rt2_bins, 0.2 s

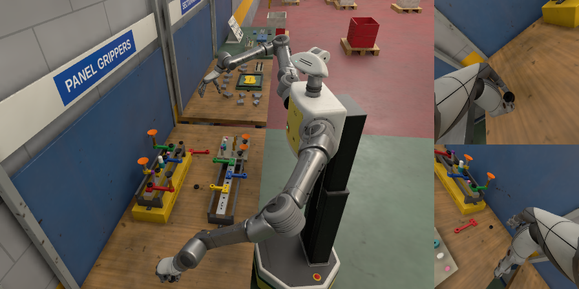R 501 -549 333, 0 0 -100, 98 20 0, 104, tips 9 -10 133, 25 112 135, 6 113 135, -11 113 131. L 704 512 64, 0 0 -100, -98 20 0, 13, tips 15 -30 134, 17 -70 135, 7 -49 68, -11 -47 60. Base. Camera 499 1126 1134, -1 -81 -58, -100 5 -5

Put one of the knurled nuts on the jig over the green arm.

0 128 128 128 128 128 128 0 128 128 128 128 128 128 128 128 128 128 128 128 122 90 145 128 127 116 255 128 128 128 128 128 128 128 128 128 128 128 128 128 128 128
